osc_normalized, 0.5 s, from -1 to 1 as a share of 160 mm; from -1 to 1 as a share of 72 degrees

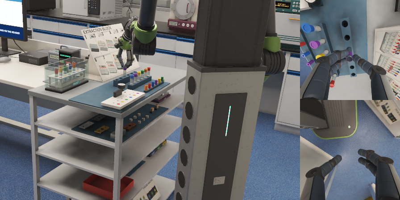R 151 -224 713, 0 0 -100, 100 0 0, 39, tips 0 -29 145, 12 28 147, -12 28 147. L 637 159 964, 0 0 -100, 85 53 0, 8, tips 0 14 145, 12 -11 146, -12 -11 147. Base. Camera -1176 649 1435, 89 -32 -33, -31 -95 7

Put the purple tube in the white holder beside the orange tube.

[0.000, 0.000, 0.000, 0.000, 0.000, 0.000, 0.37, 0.000, 0.000, 0.000, 0.000, 0.000, 0.000, 0.000, 0.000, 0.000, 0.000, 0.011, 0.198, 0.000, 0.000, 0.000, 1.00, 0.000, 0.000, 0.000, 0.000, 0.006, -0.002, 0.000, 0.000, 0.000, 0.000, 0.000, 0.000]
